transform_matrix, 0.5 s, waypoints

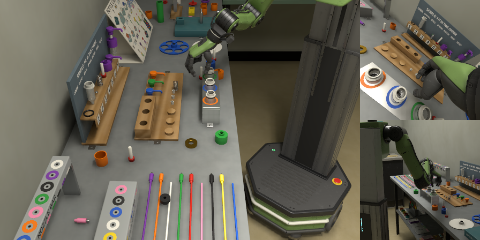R 415 -330 135, -2 2 -100, 72 -69 -2, 30, tips 15 24 125, 24 69 126, 7 70 125, -10 41 61. Base. Camera 1361 427 857, -58 -53 -62, -66 75 -3
matrix: 0.693 0.721 -0.016 0.415 0.721 -0.692 0.017 -0.330 0.001 -0.024 -1.000 0.135; gripper: 0.030; thumb: 0.015 0.024 0.125; index: 0.024 0.069 0.126; middle: 0.007 0.070 0.125; ring: -0.010 0.041 0.061
base: 0.000 0.000 0.000

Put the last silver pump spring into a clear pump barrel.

matrix: 0.913 0.408 -0.002 0.430 0.408 -0.913 -0.003 -0.450 -0.003 0.002 -1.000 0.078; gripper: 0.028; thumb: 0.015 0.025 0.124; middle: 0.007 0.068 0.125; ring: -0.010 0.041 0.066
